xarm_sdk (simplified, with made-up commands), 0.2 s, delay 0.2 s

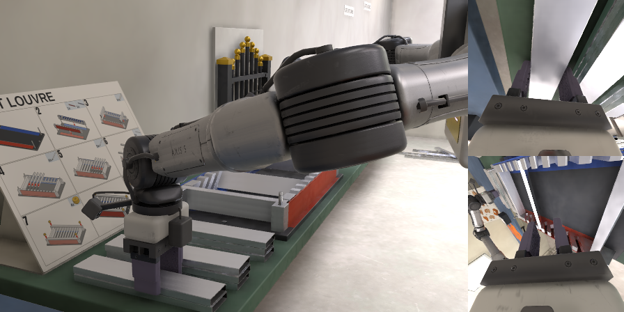R 484 -272 149, 8 70 -71, -8 -70 -71, 26. L 503 382 26, 0 0 -100, -12 -99 0, 49. Base. Camera 199 1008 365, 29 -93 -23, -95 -30 2
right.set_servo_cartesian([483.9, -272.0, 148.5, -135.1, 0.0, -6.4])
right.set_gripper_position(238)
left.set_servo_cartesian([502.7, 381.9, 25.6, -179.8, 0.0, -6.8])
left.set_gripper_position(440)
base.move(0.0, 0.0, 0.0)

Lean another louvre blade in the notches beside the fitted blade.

right.set_servo_cartesian([483.8, -272.1, 148.8, -135.1, 0.0, -6.4])
left.set_servo_cartesian([502.0, 372.8, 61.2, -181.2, -0.1, -6.8])
left.set_gripper_position(349)
